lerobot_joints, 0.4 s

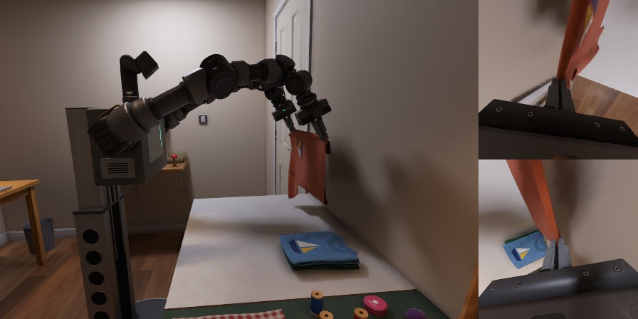R joints 120 0 -131 41 -62 34 -134, 769 -165 372, 44 2 -90, 89 4 45, 4. L joints 123 11 -127 53 -64 26 -132, 752 232 371, 45 2 -90, -89 -4 -45, 3. Torso joints 717. Base. Camera 435 -1091 468, 3 98 -18, 100 -4 -2
{"right_j1.pos": 120.5, "right_j2.pos": 0.0, "right_j3.pos": -131.4, "right_j4.pos": 40.9, "right_j5.pos": -62.3, "right_j6.pos": 33.6, "right_j7.pos": -134.1, "right_grip.pos": 4, "left_j1.pos": 123.2, "left_j2.pos": 10.6, "left_j3.pos": -127.2, "left_j4.pos": 53.2, "left_j5.pos": -64.5, "left_j6.pos": 25.5, "left_j7.pos": -131.6, "left_grip.pos": 3, "t1.pos": 717.1, "forward.pos": 0.0, "left.pos": 0.0, "turn_left.pos": 0.0}

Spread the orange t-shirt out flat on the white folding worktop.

{"right_j1.pos": 121.6, "right_j2.pos": 1.9, "right_j3.pos": -128.5, "right_j4.pos": 44.2, "right_j5.pos": -60.3, "right_j6.pos": 27.5, "right_j7.pos": -132.3, "right_grip.pos": 5, "left_j1.pos": 124.1, "left_j2.pos": 11.7, "left_j3.pos": -126.0, "left_j4.pos": 55.3, "left_j5.pos": -62.2, "left_j6.pos": 20.9, "left_j7.pos": -130.1, "left_grip.pos": 0, "t1.pos": 717.1, "forward.pos": 0.0, "left.pos": 0.0, "turn_left.pos": 0.0}
